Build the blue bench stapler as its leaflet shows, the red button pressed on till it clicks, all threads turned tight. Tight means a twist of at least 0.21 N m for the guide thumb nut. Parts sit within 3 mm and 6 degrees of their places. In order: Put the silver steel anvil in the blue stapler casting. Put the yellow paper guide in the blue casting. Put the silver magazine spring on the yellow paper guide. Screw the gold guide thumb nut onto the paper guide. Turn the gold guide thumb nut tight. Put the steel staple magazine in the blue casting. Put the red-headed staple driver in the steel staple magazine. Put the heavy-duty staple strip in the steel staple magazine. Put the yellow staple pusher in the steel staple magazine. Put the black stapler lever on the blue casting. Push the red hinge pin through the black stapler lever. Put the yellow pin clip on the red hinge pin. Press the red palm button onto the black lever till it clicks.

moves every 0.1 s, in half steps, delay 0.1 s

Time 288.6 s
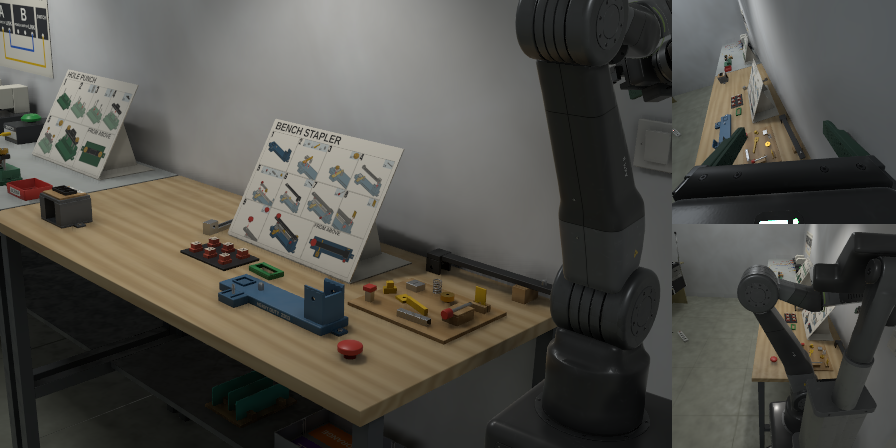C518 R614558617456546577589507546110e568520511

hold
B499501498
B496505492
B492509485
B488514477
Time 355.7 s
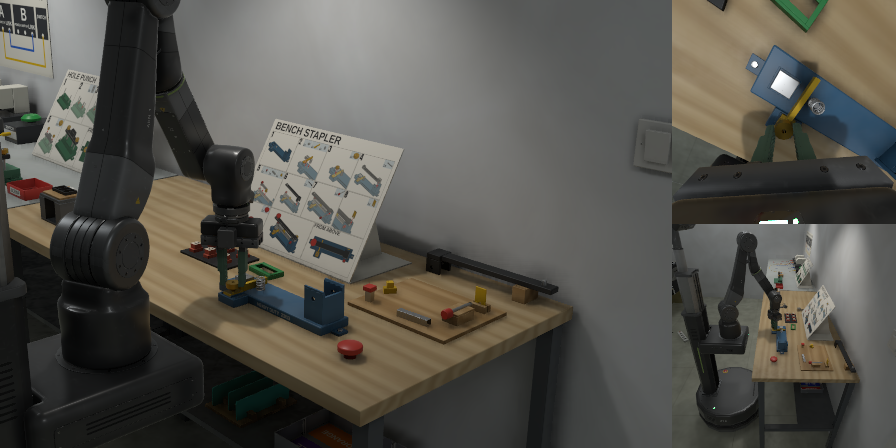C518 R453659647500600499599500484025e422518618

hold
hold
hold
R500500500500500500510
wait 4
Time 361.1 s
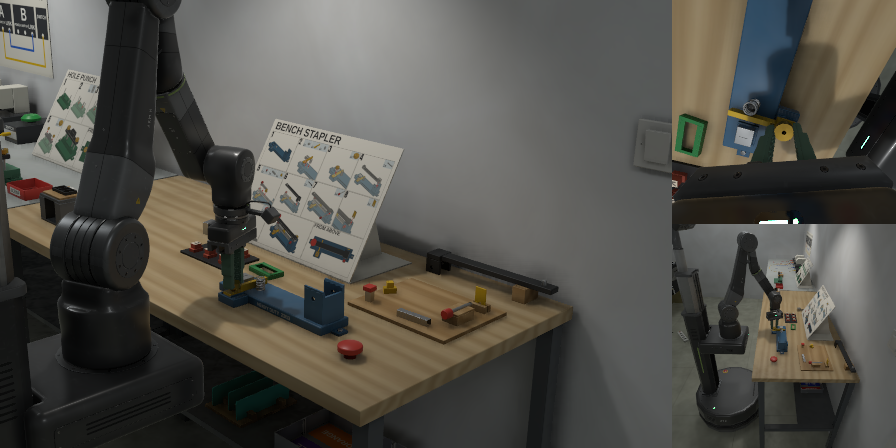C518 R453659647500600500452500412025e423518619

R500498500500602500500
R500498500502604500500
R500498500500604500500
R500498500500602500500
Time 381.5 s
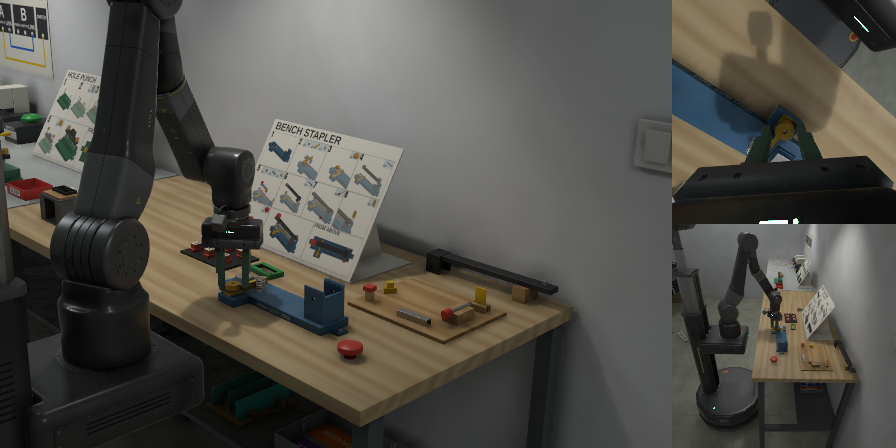C518 R454660647500600499401500488035e423518619

R500500500502398500500
R500500500500398500500
R500500498500398500500
R500498498500398500500
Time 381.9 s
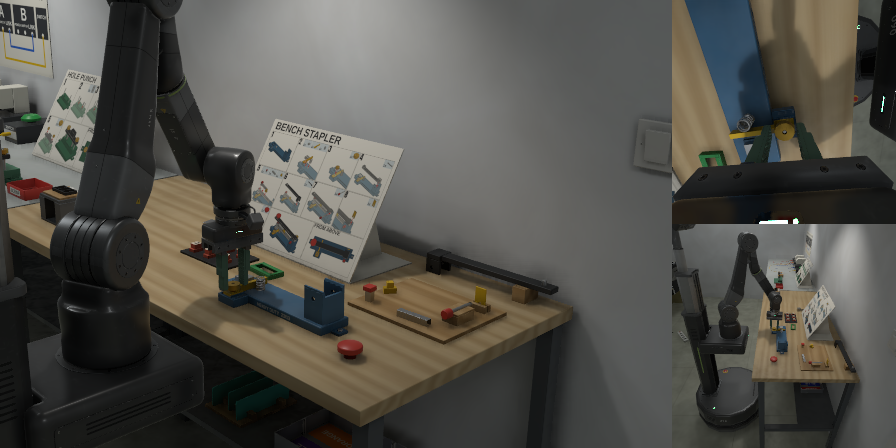C518 R453660647500600500438500422035e423518619

R500498500500398500500
R500500500500398500500
R500500500500398500500
R500500498500398500500
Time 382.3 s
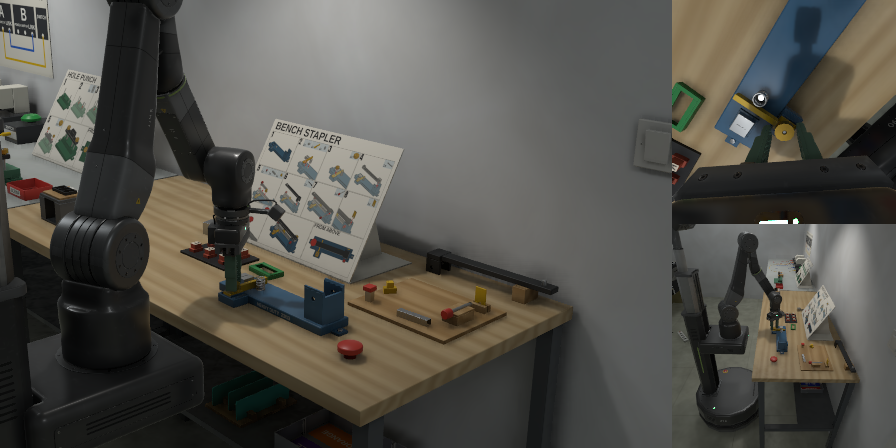C518 R454660647500600500511500401035e423518620

R500498498500398500500
R500498498500428500500
R500500500502472500500
hold
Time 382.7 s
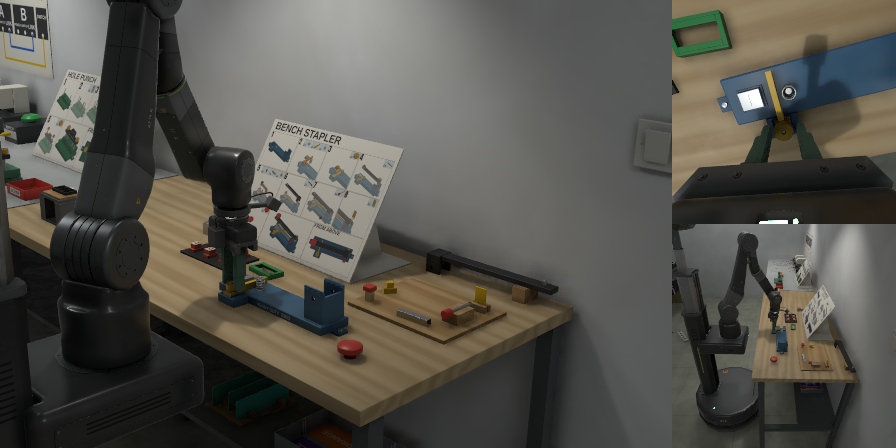C518 R454660647500600500559500419035e423518619

R498500498500500500485
hold
hold
hold
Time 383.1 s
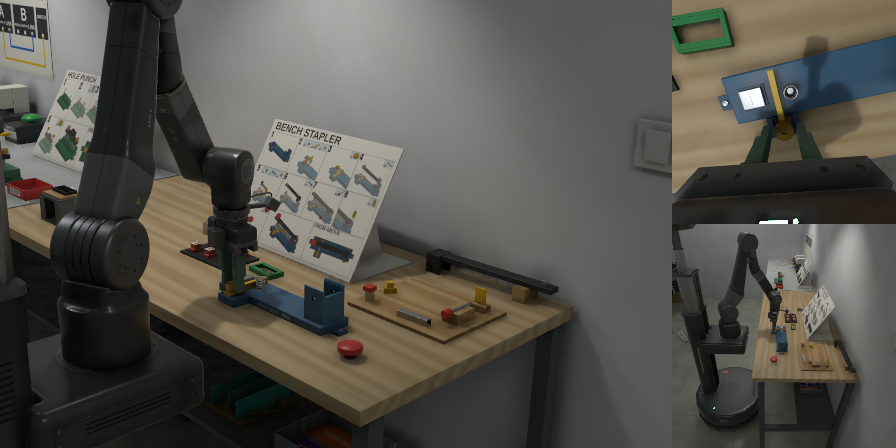C518 R453660647500600500559500419035e423518619

hold
hold
R500498500500502500500
R500498500500530500493
R500498500500572500504
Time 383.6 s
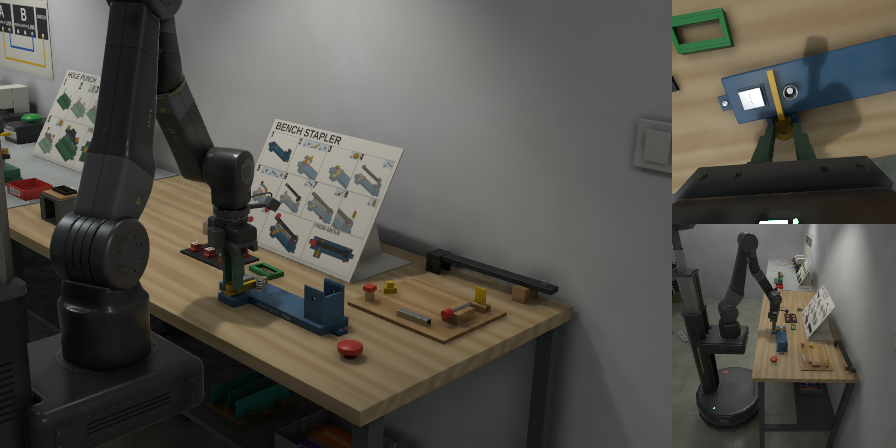C518 R453660647500600500556500417025e423518619

R500498500500594500500
R500498500500600500500
R500498500500600500500
R500498500500600500500
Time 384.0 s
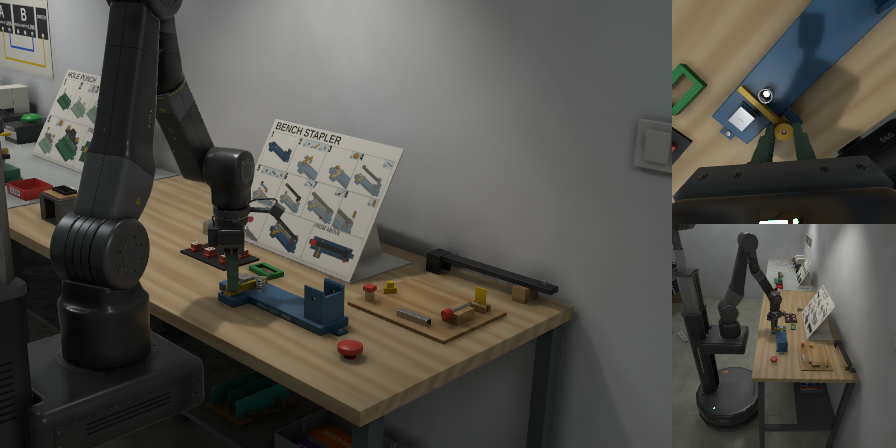C518 R453660647500600500489500401025e423518619

R500498500500600500500
R500498500500600500500
R500498500500602500500
R500498500500602500500
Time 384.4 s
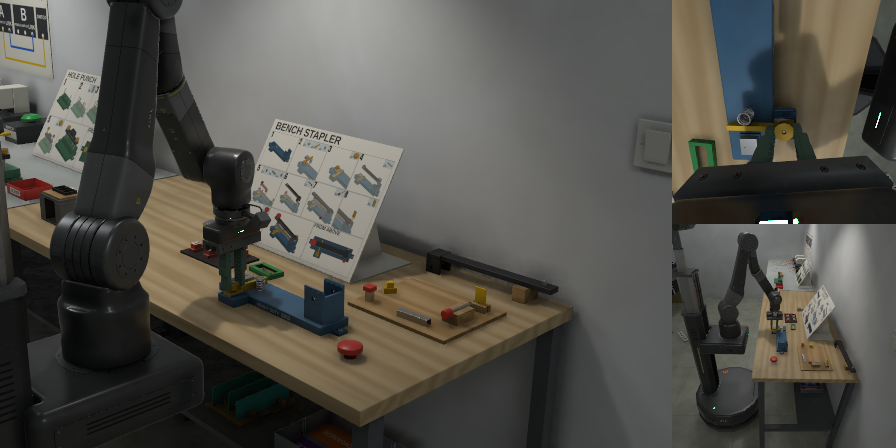C518 R453660647500600500423500436025e423518619

R500498500500600500500
R500498500500600500500
R500498500500600500500
R500498500500600500500
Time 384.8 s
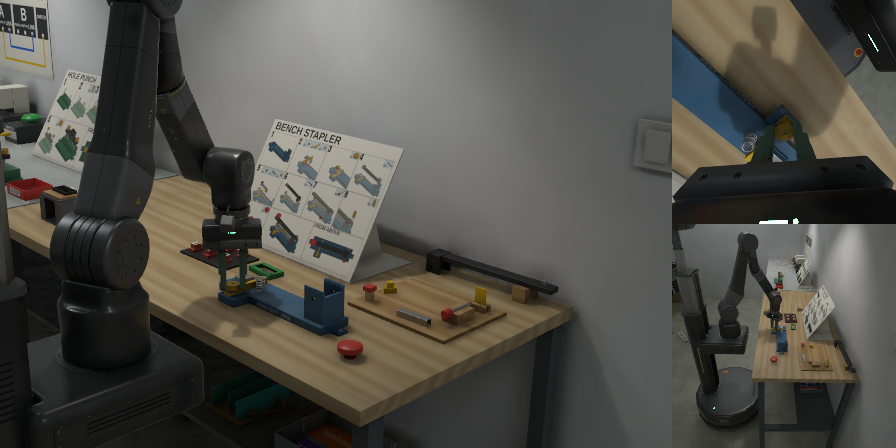C518 R453660647500600500400500508025e423518619

R500498500500600500500
R500498500500600500500
R502498500500602500500
R502498500500602500500
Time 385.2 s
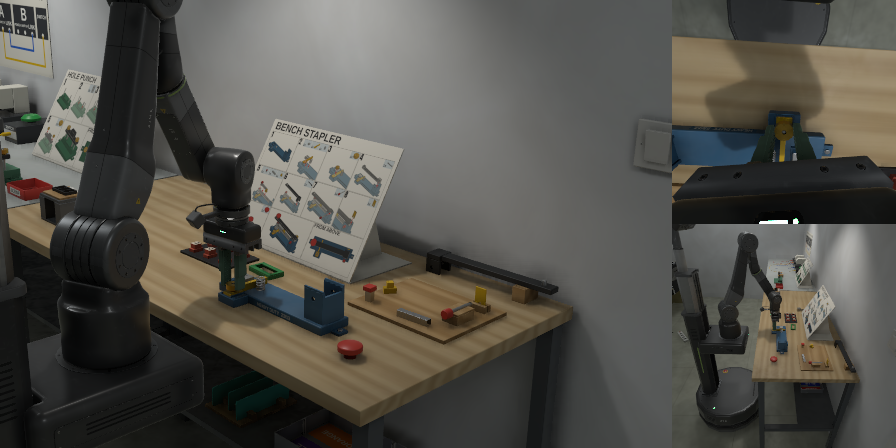C518 R453660647500600500434500575025e423518620

R502498500500600498500
R502498500500600498500
R500498500500600500500
R500498500500600500500
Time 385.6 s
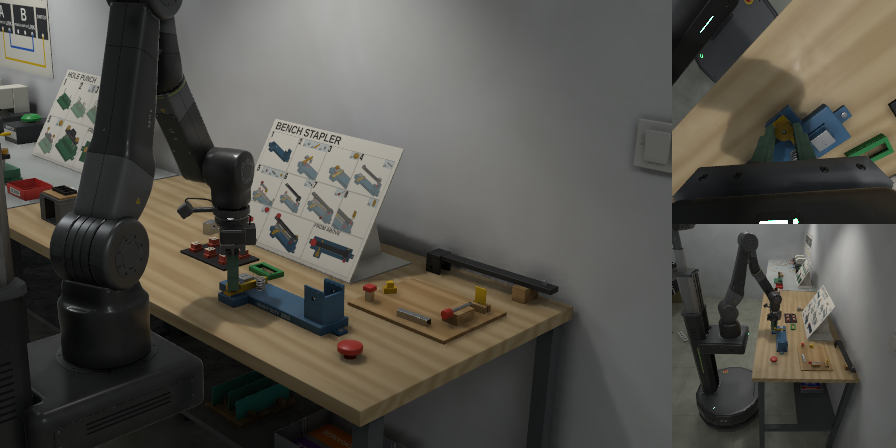C518 R453660647500600500505500600025e423518620

R502498500500600500500
R502498500500600500500
R502498500500602500500
R500498500500602498500
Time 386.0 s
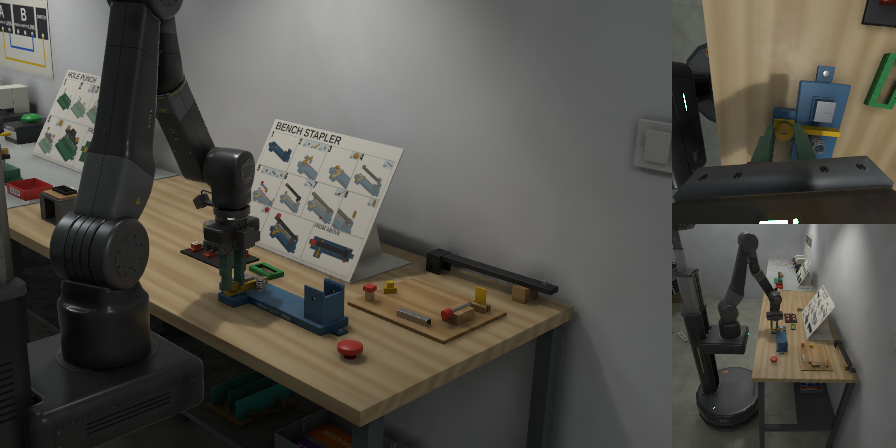C518 R453660647500600500573501569025e423518620

R500498500500572498500
R500500500502532500490
R502500500502508500490
R502500500500502500490
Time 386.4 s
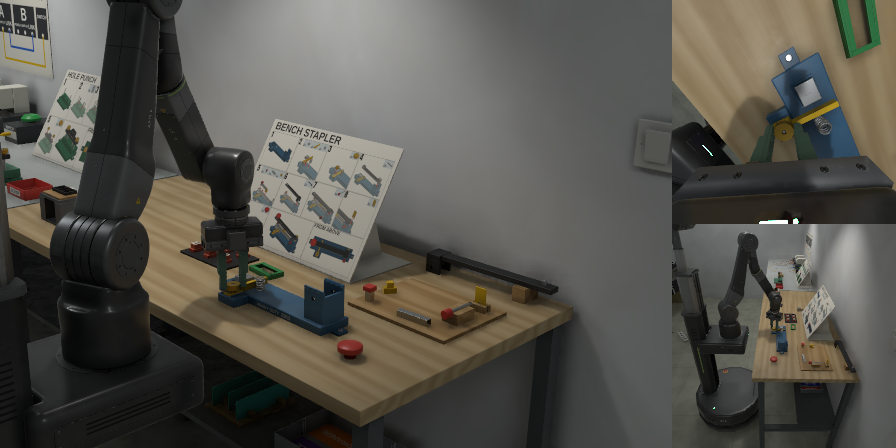C518 R453660647500600500594500533027e423518620

hold
hold
R500500500
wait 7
R500500500500500500513
hold
hold
hold
hold
hold
hold
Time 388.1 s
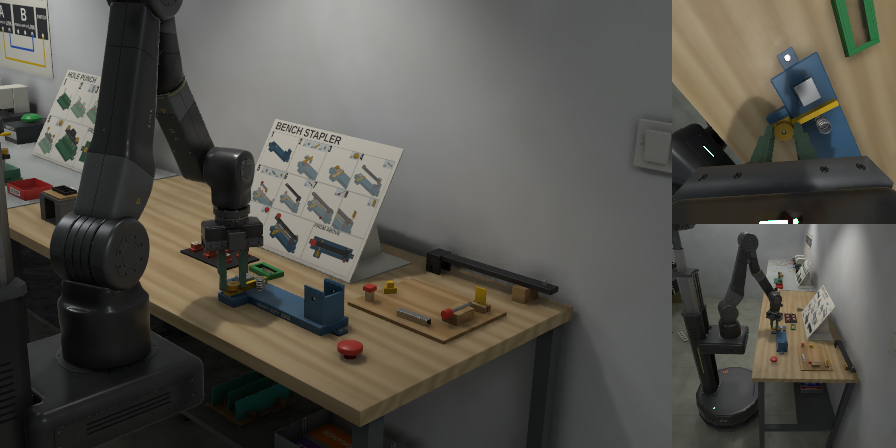C518 R453660647500600499594500533027e423518620

hold
R500498498
R500488498
R500476498
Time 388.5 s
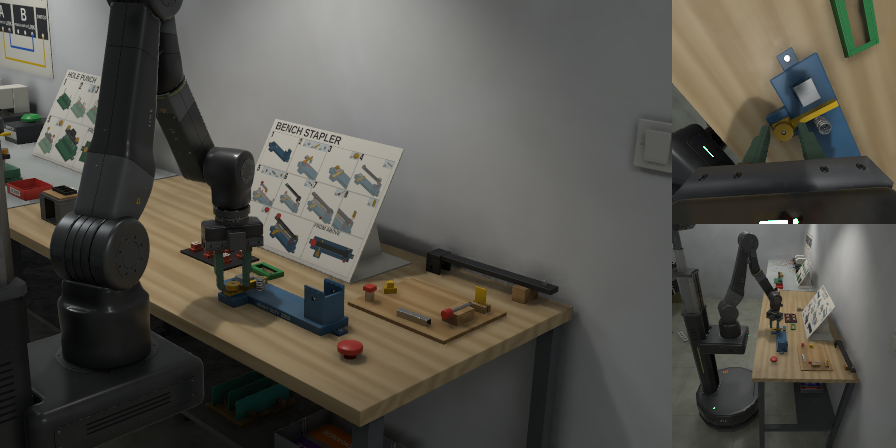C518 R453660647500600499594500533040e423518619

R500474502500492500500
R499478508500482500500
R494480523500472500500
R493480535500466500521
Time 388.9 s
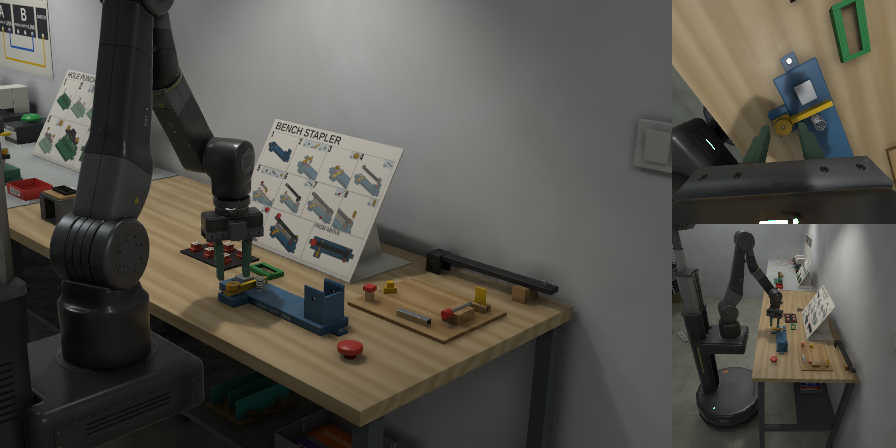C518 R453654649500600500591500542040e420516614

R492480545500466500500
R489480551500464500500
R490480557500464500500
R490480559502464500500
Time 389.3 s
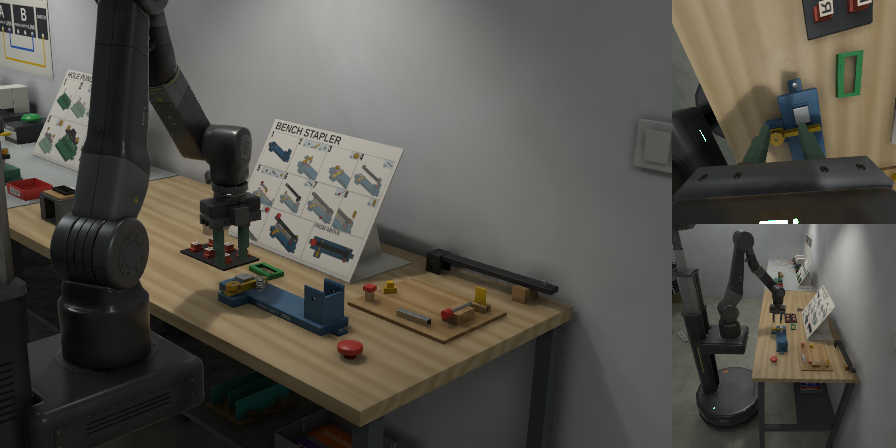C518 R451650659500600499576500565050e418517616

R488482563502464500500
R488482565500464500500
R489480567500464500500
R487482568500466500500
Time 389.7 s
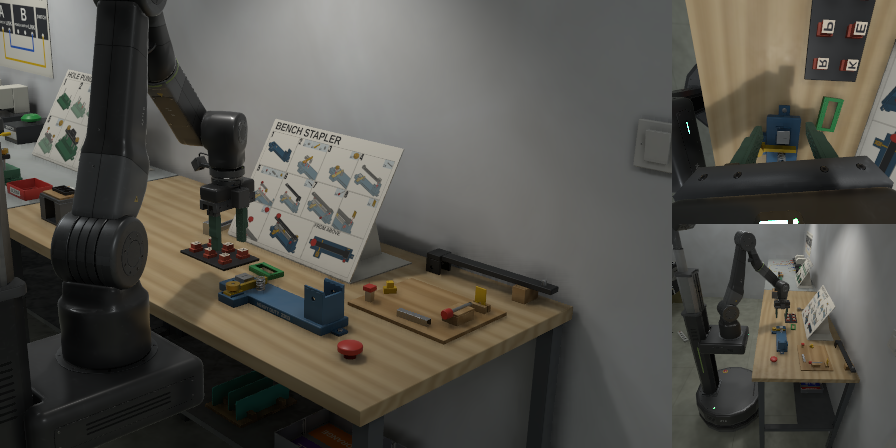C518 R449646672501600500558500581061e417518620

R487482570500466500500
R487482572500464502500
R487482572502464502500
R487484572502464500500
